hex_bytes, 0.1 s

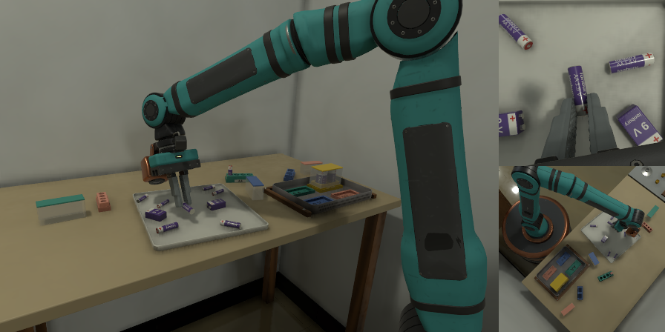R -143 319 722, 26 92 -29, -75 0 -66, 13. Camera 367, 2 29 96, 100 -6 0

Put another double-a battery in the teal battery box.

7EE7947C382F758765F22
